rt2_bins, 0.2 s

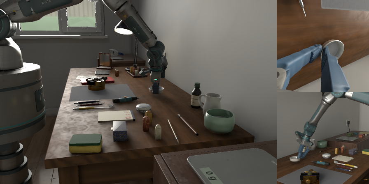R 723 117 34, 15 39 -91, 31 86 42, 6. Camera 361 -1026 373, 22 94 -28, 97 -22 1

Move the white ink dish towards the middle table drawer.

0 128 130 121 128 128 128 255
